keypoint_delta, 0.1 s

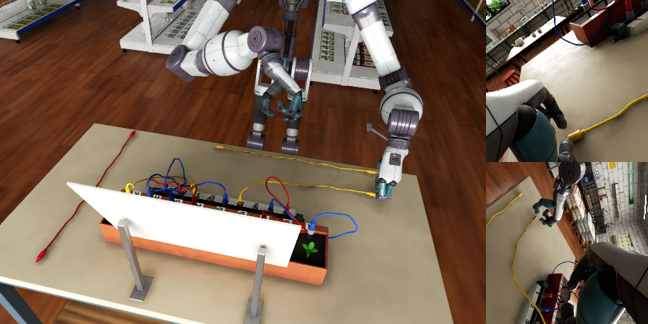R 132 612 894, -28 77 -57, 89 0 -45, 12, tips 24 35 133, 26 81 135, 9 54 93. L 497 843 811, 1 100 0, 22 -1 98, 10, tips 24 -37 133, 26 -80 135, 9 -54 93. Base. Camera 861, 3 66 75, 100 -4 0

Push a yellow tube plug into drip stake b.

R500500500504499499496499503t500500500i500500500m500500500 L497512499500500505497500496i499500500m500501500 B500500500
